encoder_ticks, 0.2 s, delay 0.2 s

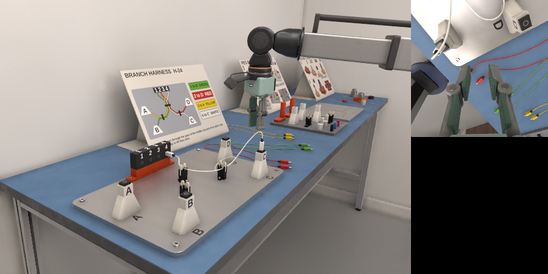R joints -20 94 153 184 -2 -94 137, 798 267 145, 0 -3 -100, 89 -46 2, 26. Torso joints 679. Base. Camera 391 1113 383, 54 -79 -29, -82 -57 2
1819,3116,153,184,2031,977,3610,26,679,0,0,2048

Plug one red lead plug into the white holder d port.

1838,3067,158,189,2004,803,3948,26,679,0,0,2048
